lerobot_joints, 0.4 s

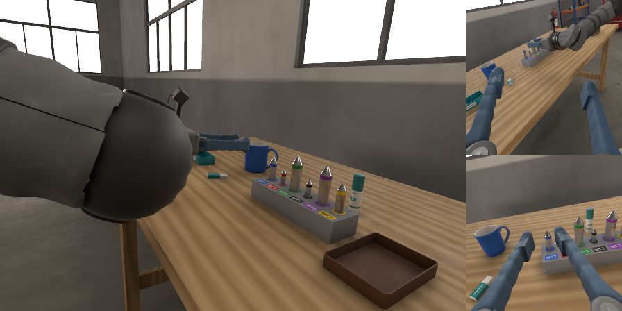R joints 68 14 -93 95 17 -105 -51, 692 6 154, 99 -8 -11, -8 -100 0, 34. L joints -35 34 48 131 -80 76 -101, 352 332 203, 62 -77 -13, -75 -55 -37, 124. Camera 325 -519 286, 54 80 -25, 83 -55 5
{"right_j1.pos": 67.9, "right_j2.pos": 13.7, "right_j3.pos": -93.0, "right_j4.pos": 94.8, "right_j5.pos": 16.8, "right_j6.pos": -105.2, "right_j7.pos": -51.1, "right_grip.pos": 27, "left_j1.pos": -34.6, "left_j2.pos": 33.5, "left_j3.pos": 47.9, "left_j4.pos": 131.0, "left_j5.pos": -80.4, "left_j6.pos": 76.3, "left_j7.pos": -101.3, "left_grip.pos": 100}

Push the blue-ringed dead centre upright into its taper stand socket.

{"right_j1.pos": 67.7, "right_j2.pos": 13.6, "right_j3.pos": -92.6, "right_j4.pos": 95.3, "right_j5.pos": 16.9, "right_j6.pos": -106.2, "right_j7.pos": -51.1, "right_grip.pos": 27, "left_j1.pos": -34.6, "left_j2.pos": 33.5, "left_j3.pos": 47.9, "left_j4.pos": 131.0, "left_j5.pos": -80.4, "left_j6.pos": 76.2, "left_j7.pos": -101.3, "left_grip.pos": 100}
